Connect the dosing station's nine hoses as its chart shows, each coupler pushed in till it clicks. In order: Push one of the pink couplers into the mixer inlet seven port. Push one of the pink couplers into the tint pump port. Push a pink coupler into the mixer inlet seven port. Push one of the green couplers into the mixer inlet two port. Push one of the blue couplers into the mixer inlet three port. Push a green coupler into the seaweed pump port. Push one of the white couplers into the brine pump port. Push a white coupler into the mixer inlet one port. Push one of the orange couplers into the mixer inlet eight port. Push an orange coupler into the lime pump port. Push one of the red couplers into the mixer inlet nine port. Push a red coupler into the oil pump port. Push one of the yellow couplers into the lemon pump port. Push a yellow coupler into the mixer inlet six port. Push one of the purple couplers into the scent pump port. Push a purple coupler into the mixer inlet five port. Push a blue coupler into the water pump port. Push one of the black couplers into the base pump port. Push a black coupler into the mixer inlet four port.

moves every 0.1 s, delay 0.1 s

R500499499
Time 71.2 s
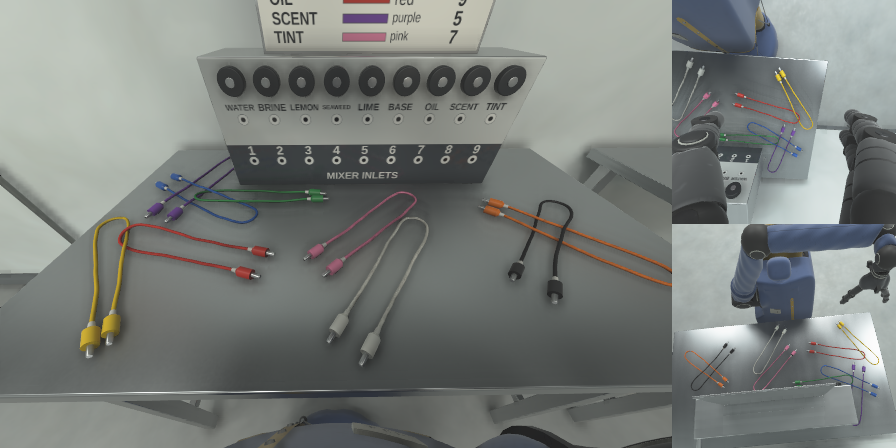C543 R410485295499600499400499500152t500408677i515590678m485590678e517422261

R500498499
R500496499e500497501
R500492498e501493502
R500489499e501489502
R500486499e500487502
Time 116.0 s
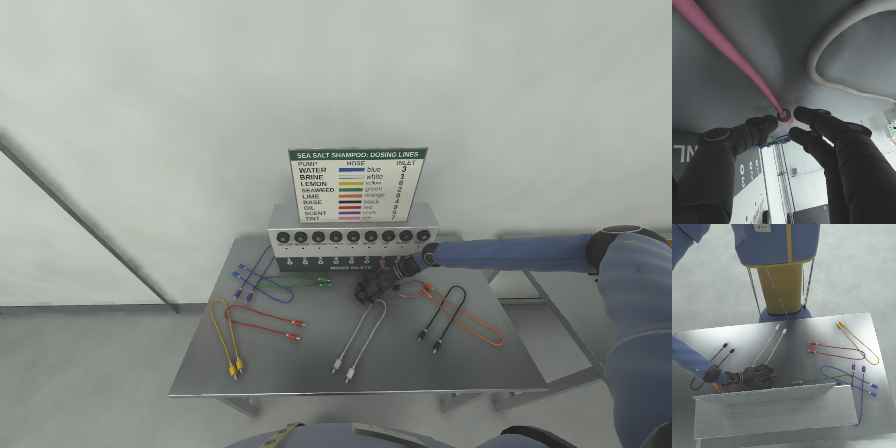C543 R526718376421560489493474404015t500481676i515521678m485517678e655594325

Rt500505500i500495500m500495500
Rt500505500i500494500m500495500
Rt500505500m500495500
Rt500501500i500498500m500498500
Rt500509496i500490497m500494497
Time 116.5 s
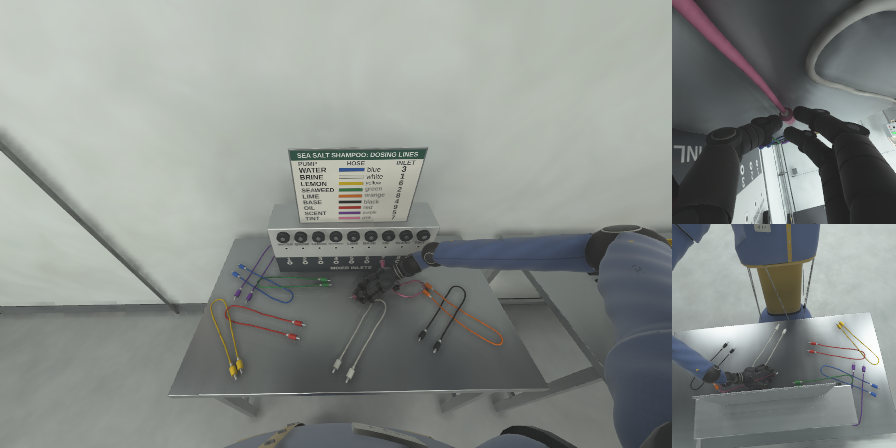C543 R526718376421560489493473404005t500487677i515521679m485509678e655593325

Rt500519490i500483493m500487493
Rt500525486i500476490m500482491
Rt500510495i500488496m500495498
Rt500495503i500500501m500505503
Rt500499501i500495499m500504502
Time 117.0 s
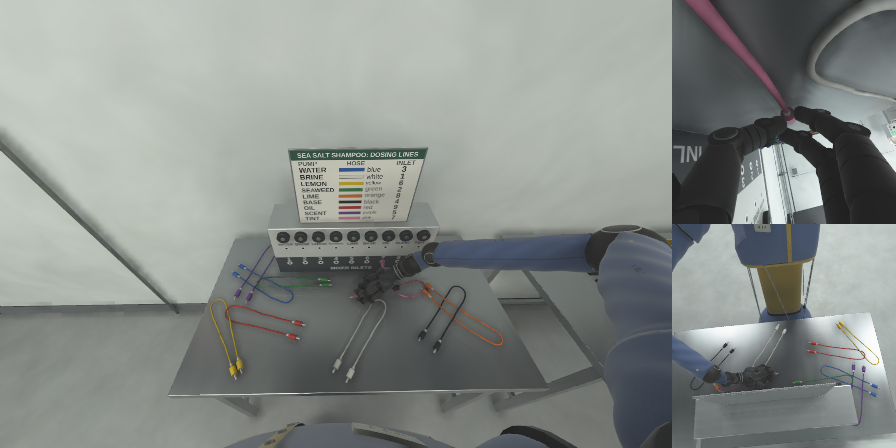C543 R526718376421560489493473404000t500492674i515521678m485503675e655593325

Rt500510495i500487495m500495498
Rt500521488i500480492m500486493
Rt500523487i500477491m500484492
R499500498t500521488
R499495498
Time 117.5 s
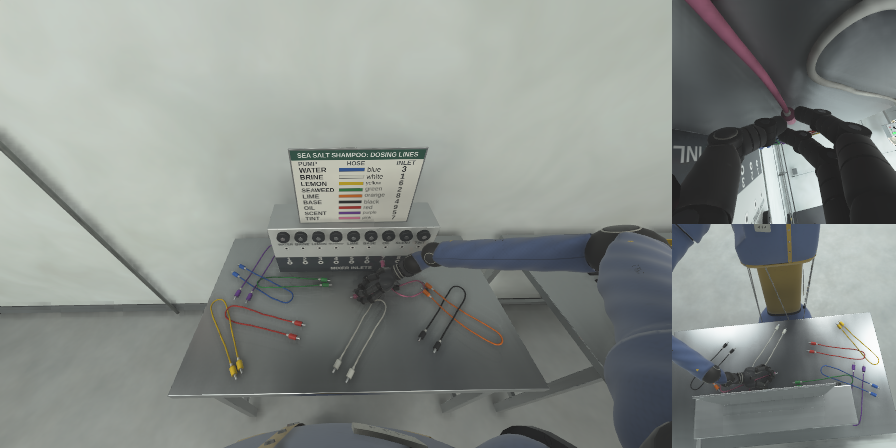C543 R526718376421560489493473404000t500493674i515522678m485502675e655593325

R499487498
R499478498t500518490i500479492m500489494e506487499
R500476499t500513493i500483494m500493497
R499479499t500508496i500488496m500498499
R499486499t500507497i500489497
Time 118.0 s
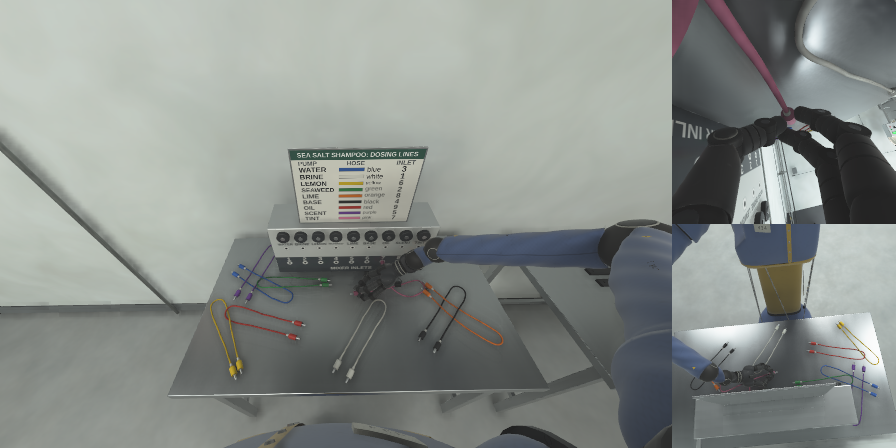C543 R526710375421561490493474404000t500492674i515522678m485502675e658589324

hold
hold
hold
R494497493500502500500
R489494486500505500500
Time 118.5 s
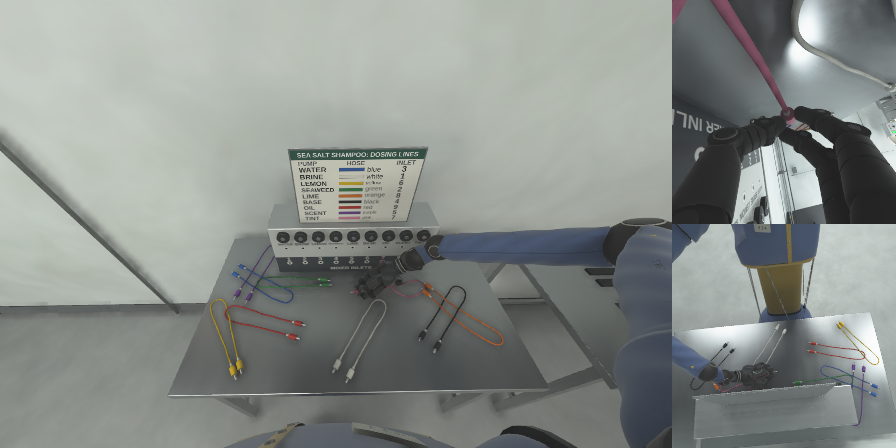C543 R526708375421561490492474404000t500491675i515522679m485503675e659587323

R485491478500508500500
R482489474500511500500
R483488476500515500500t500510495i500488496m500496498
R486486482501517500500t500509496i500489497m500497499e514507478
R490487486500518500500t500511495i500487496m500495498e513505480
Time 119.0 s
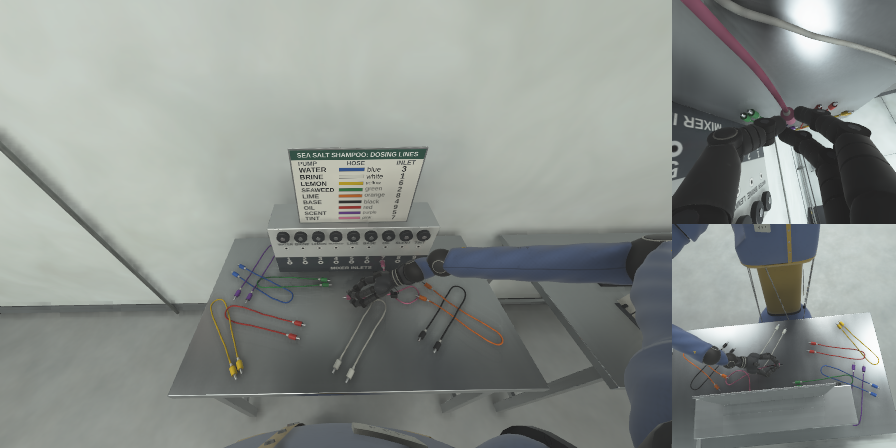C543 R518703365421561506473474407000t500491675i515522679m485503675e664590315

R492487491500519500500m500496498e512506481
R495487494501519500500m500495498e510507482
R497487497501518501500t500510495m500496498
R498488498500518501500t500511495m500495498
R498488499500518500500t500514493i500485495m500493497
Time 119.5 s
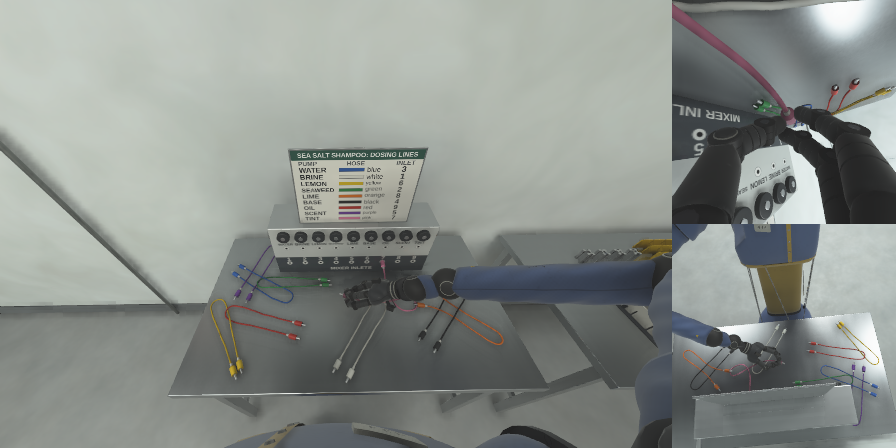C543 R515696362428561532444474422000t500492675i515521679m485503675e670594307

R499488500501519500500t500516492i500483494m500491496
R499488501501519500500t500518490i500480493m500490495
R500488501500519500500t500520489i500478492m500488494
R501487501500518500500t500521488i500478491m500487493e497511497
R503487502501518500500t500522488i500477491e496511499
